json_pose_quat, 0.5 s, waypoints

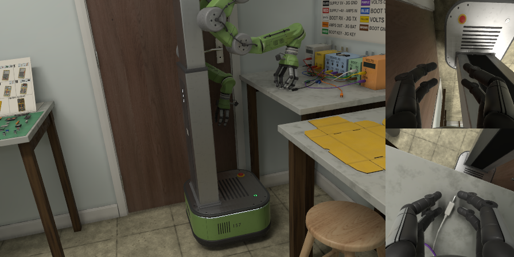R 298 -175 872, -31 -12 -94, -37 93 0, 29, tips 18 -23 147, 18 22 147, -18 23 147, -18 -23 147. L 56 192 600, -25 0 -97, 0 -100 0, 50, tips 18 33 146, 18 -33 146, -18 -33 146, -18 33 146. Base. Camera -407 -1714 1305, 14 93 -35, 98 -19 -10
{"right": {"position": [0.298, -0.175, 0.872], "rotation": [0.165, 0.185, -0.968, 0.032], "gripper": 0.029, "thumb": [0.018, -0.023, 0.147], "index": [0.018, 0.022, 0.147], "middle": [-0.018, 0.023, 0.147], "ring": [-0.018, -0.023, 0.147]}, "left": {"position": [0.056, 0.192, 0.600], "rotation": [0.000, -0.992, -0.001, 0.125], "gripper": 0.050, "thumb": [0.018, 0.033, 0.146], "index": [0.018, -0.033, 0.146], "middle": [-0.018, -0.033, 0.146], "ring": [-0.018, 0.033, 0.146]}, "base": [0.000, 0.000, 0.000]}

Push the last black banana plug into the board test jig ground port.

{"right": {"position": [0.305, -0.182, 0.897], "rotation": [0.118, 0.390, -0.912, 0.048], "gripper": 0.030, "thumb": [0.018, -0.022, 0.147], "index": [0.018, 0.023, 0.147]}, "left": {"rotation": [0.000, -0.992, 0.000, 0.123], "index": [0.018, -0.033, 0.147], "middle": [-0.018, -0.033, 0.147], "ring": [-0.018, 0.033, 0.147]}, "base": [0.000, 0.000, 0.001]}
